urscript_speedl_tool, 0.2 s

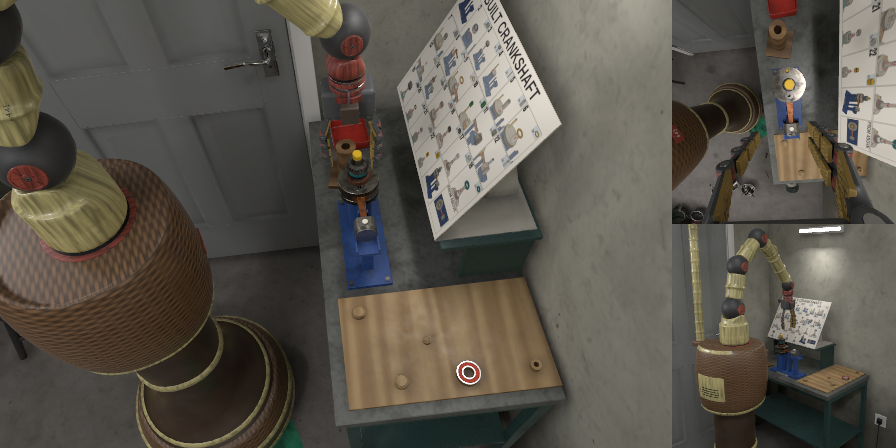R -23 745 683, -1 100 -2, 100 1 5, 76. Base. Camera 1096, -6 82 57, 100 7 0

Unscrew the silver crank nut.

speedl(in_tool([0.225, 0.019, 0.056, -0.03, 0.01, 1.31]), a=5)
rq_move(107)
set_base([0.000, 0.000, 0.00])
